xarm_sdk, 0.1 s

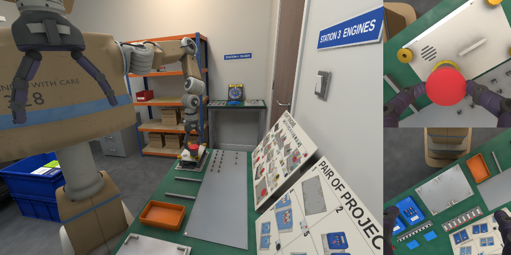R 284 10 1228, 0 0 -100, 0 100 0, 126, tips 0 -74 146, 0 74 147. L 58 488 891, 0 0 -100, -4 100 0, 46, tips 0 30 145, 0 -32 146. Base. Camera 674 -28 1287, -72 60 -34, 66 75 -7
right.set_servo_cartesian([283.9, 9.9, 1228.4, -179.9, -0.1, -180.0])
right.set_gripper_position(850)
right.move_thumb(0.0, -74.4, 146.1)
right.move_index(0.0, 73.6, 146.7)
left.set_servo_cartesian([58.5, 488.3, 890.8, 179.9, 0.2, -177.4])
left.set_gripper_position(311)
left.move_thumb(0.0, 30.3, 145.0)
left.move_index(0.0, -32.3, 145.6)
base.move(0.0, 0.0, 0.0)

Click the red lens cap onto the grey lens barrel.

right.set_servo_cartesian([284.0, 9.7, 1228.3, -179.9, -0.1, -180.0])
left.set_servo_cartesian([58.3, 488.4, 890.8, 179.8, 0.2, -177.4])
left.set_gripper_position(216)
left.move_thumb(0.0, 22.3, 143.0)
left.move_index(0.0, -18.9, 142.0)
base.move(-0.1, 0.0, 0.0)
